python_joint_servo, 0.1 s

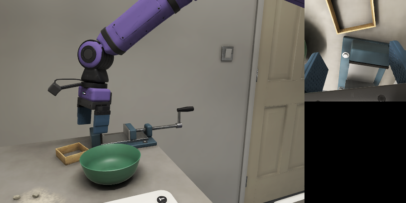R joints -39 55 18 74 -10 50 -55, 722 519 991, -5 12 -99, 94 34 0, 94. Camera 129 556 1176, 92 -34 -21, -34 -94 0
arm.servo_j([-0.675, 0.952, 0.307, 1.287, -0.171, 0.870, -0.967])
arm.gripper.move(0.094)

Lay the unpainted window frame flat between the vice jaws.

arm.servo_j([-0.714, 0.996, 0.296, 1.212, -0.183, 0.910, -0.950])
